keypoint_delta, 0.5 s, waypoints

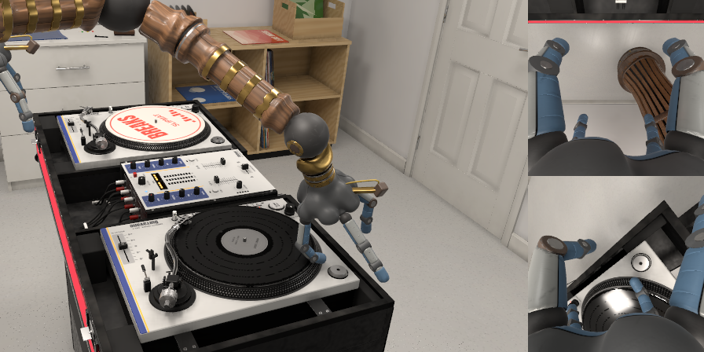R 213 658 1007, 37 91 18, -81 42 -41, 94, tips 0 -60 179, 146 0 158, 2 54 178, -146 0 158. L -563 493 1162, 0 100 0, 94 0 -34, 195, tips 0 110 179, 110 0 179, 0 -110 179, -110 0 179. Camera 690, 3 46 89, 100 -8 0

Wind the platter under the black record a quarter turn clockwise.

R494504488511493505491505497t500500500i500500500m496513502r500500500 L500501500501499501501499501
